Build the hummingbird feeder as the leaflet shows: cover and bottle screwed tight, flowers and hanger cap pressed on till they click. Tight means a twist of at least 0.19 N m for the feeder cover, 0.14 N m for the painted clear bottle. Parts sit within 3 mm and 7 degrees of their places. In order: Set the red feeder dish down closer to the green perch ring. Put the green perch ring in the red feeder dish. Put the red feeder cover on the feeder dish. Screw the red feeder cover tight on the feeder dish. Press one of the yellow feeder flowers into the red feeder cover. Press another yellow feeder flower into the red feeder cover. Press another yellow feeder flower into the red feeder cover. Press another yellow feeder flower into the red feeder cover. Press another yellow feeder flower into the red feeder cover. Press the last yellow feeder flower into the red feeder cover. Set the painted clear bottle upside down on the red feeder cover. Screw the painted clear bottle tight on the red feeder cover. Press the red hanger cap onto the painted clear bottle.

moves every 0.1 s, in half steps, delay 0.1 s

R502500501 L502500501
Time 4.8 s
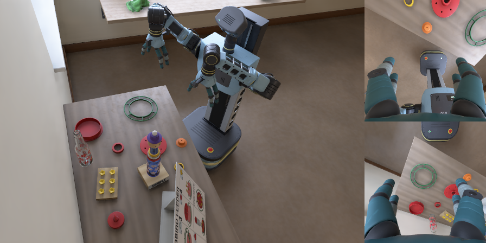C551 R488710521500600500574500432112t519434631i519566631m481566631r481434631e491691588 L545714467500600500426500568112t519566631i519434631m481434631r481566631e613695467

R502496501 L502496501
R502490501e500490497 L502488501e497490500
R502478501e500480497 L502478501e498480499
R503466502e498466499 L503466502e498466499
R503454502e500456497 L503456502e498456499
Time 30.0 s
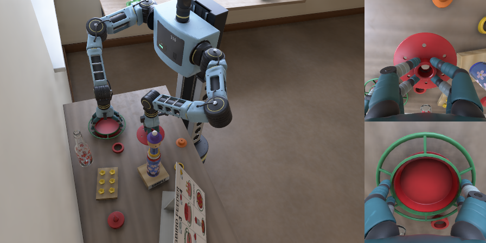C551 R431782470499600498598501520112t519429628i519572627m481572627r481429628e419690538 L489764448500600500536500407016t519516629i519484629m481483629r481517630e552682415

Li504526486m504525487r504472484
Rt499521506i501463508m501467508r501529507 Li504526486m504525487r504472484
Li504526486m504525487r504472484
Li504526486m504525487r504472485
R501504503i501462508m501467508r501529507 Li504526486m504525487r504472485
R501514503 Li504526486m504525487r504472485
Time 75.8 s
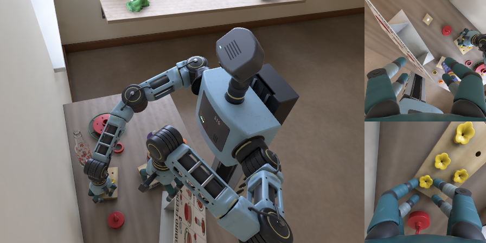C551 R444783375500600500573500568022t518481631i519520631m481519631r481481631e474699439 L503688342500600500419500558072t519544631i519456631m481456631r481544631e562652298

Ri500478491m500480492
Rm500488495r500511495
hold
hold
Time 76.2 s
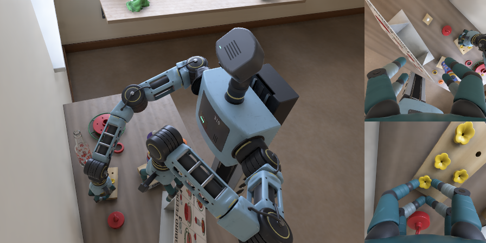C551 R444783375500600500573500568019t518483630i519517630m481506626r481494626e474699439 L503688342500600500419500558072t519544631i519456631m481456631r481544631e562652298

hold
hold
R501498504
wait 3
R503486503
R503468503
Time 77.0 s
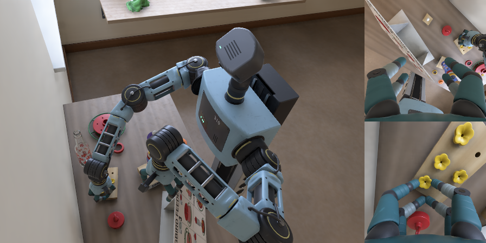C551 R444783375500600500573500568019t518483630i519517630m481506626r481494626e474699440 L503688342500600500419500558072t519544631i519456631m481456631r481544631e562652298

R502444502
R502430509
R515432532
R529444564500502500500
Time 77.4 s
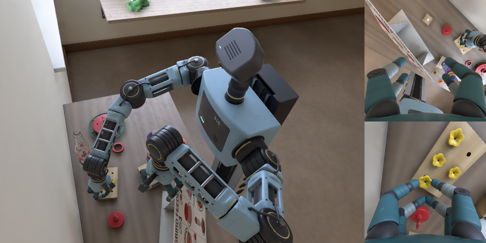C551 R444775375500600500573500568019t518483630i519517630m481506626r481494626e471694443 L503688342500600500419500558072t519544631i519456631m481456631r481544631e562652298

R541464601500506498500
R545482627500506498500e477464628
R540494642502508498500e489472631
R528498648502508498500
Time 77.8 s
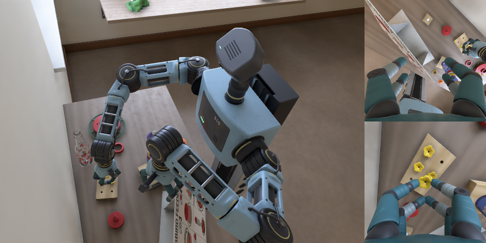C551 R449768389499600499574501567019t518483630i519517630m481506626r481494626e466687460 L503688342500600501419500558072t519544631i519456631m481456631r481544631e562652298

R515500651503508497500
R504500653501506496500
R494500652501506496500
R488500651502508498500
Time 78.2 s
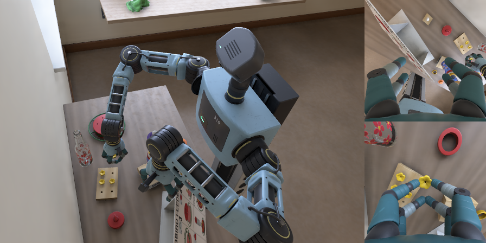C551 R453767414499600500577501563019t518483630i519518630m481506626r481494626e468684484 L503688342500600500419500558072t519544631i519456631m481456631r481544631e562652298

R475500648502508498500
R463502643502508498500
R452504631502506498500e549494573
R452508612502506498500e536492549
